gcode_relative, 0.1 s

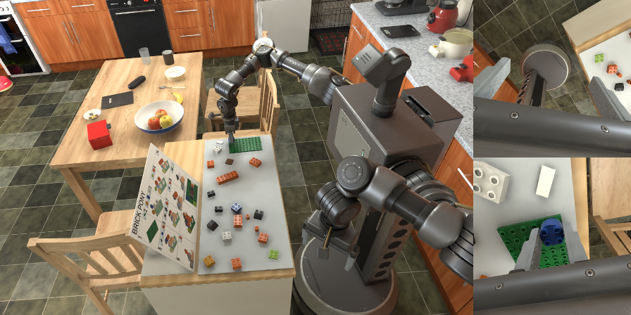R 479 -483 38, 1 0 -100, -12 -99 0, 30. L 350 340 302, 0 0 -100, 64 -77 0, 110. Base. Camera 600 730 1078, -8 -72 -69, -98 19 -8

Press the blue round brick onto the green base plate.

T1 G91 G1 X0.1 Y0.0 Z-3.1 A0.0 B0.0 C0.0 S0.1
